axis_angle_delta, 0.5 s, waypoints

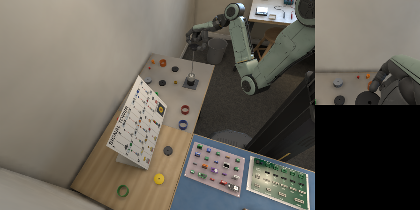R 458 -238 311, 22 35 -91, 86 -52 1, 28, tips 22 24 130, 22 88 130, 8 54 76, -13 52 67. Base. Camera 327 593 960, 26 -51 -82, -94 -32 -9

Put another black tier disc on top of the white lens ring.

position: 0.1 0.0 -15.3; rotation: -0.90 -0.42 -0.12 0.7; gripper: 1.3; thumb: 0.1 1.0 -0.3; index: 0.1 -0.9 -0.3; middle: 0.0 -0.1 0.1; ring: 0.0 0.0 0.0
base: 0.0 0.0 0.0
